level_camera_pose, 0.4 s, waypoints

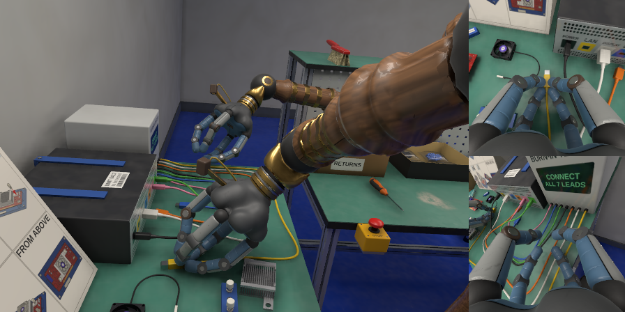R -46 394 927, -55 56 -62, 11 78 61, 36, tips 0 -28 179, 28 0 179, 0 27 179, -27 0 179. L -48 430 532, -66 73 -15, -67 -48 57, 13, tips 0 17 179, 17 0 179, 1 -16 179, -16 1 179. Camera 454, 3 39 92, 100 -8 0
R488598482445556438511578561036t500500500i500500500m500500500r500500500 L488608383434573485433452557013t500500500i500500500m500500500r500500500

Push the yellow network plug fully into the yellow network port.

L488609383434573485434452557000t500495498i492500497m499507497r507500497
